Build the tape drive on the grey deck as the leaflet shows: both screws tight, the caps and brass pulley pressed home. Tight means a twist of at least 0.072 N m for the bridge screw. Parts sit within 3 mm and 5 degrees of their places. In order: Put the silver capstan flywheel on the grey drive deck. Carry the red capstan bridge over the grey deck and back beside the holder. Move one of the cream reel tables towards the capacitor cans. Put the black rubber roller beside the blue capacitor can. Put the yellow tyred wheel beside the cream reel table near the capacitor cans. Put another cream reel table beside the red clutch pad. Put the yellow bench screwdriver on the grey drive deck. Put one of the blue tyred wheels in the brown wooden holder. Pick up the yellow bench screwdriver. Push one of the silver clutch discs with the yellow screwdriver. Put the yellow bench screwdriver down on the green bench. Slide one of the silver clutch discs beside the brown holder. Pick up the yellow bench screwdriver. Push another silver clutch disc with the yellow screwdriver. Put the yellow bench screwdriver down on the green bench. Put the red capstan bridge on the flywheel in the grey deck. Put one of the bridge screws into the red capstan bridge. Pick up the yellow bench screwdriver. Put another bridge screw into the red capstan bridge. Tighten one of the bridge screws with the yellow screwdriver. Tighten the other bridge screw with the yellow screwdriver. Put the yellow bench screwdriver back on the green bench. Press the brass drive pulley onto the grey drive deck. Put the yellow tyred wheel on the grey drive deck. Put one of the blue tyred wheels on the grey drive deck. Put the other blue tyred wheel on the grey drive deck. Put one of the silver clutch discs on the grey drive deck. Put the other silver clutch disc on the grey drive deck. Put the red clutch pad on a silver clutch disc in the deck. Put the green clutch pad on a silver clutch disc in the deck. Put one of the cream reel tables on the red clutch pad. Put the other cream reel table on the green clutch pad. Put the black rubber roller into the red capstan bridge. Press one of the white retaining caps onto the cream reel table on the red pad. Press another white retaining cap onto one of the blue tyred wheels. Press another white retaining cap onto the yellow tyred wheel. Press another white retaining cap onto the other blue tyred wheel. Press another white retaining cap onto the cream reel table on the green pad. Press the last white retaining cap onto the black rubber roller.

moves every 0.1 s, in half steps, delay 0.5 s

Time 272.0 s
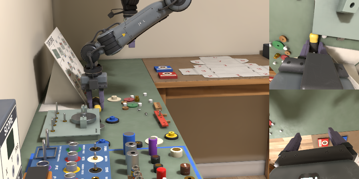C515 R493590757499600497486502599094e495489832 L462630647504600505400504497032e536527642

hold
hold
hold
hold
L466492496499506509500
hold
hold
hold
hold
L466492496501506508500
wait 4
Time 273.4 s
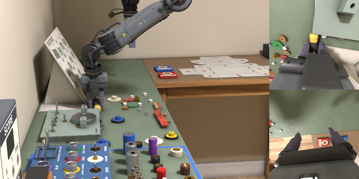C515 R494590756499600497486503599094e495489832 L462630647503600504400504496032e536527642

hold
hold
hold
L466492496499506509500
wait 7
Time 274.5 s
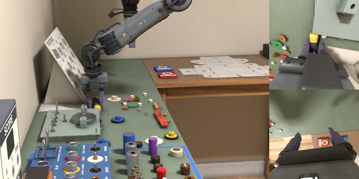C515 R494590757499600497486503599094e495490832 L462630647503600505400503495032e536527643

hold
hold
hold
L466492496
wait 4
L464492496499506509500
hold
hold
L476490498502512510500
L488486502502516512500
L499472503500520511500
L509454501499524509500
L521430494498532505500
L528412489499544503500e562482466
